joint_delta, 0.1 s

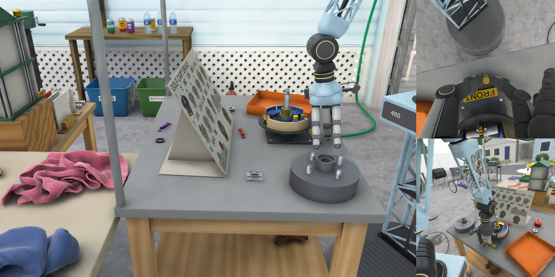R joints 49 16 19 144 -5 32 -74, 340 -160 32, -14 13 -98, 66 75 0, 11, tips 0 -17 175, 30 121 160, 0 17 178, -30 120 161. Torso joints 449. Base. Camera 1135 708 555, -35 -83 -44, -92 39 -1

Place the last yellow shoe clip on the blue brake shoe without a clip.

R506481505497513520492489t500506498i500492506m500489496r500492506 B500500500
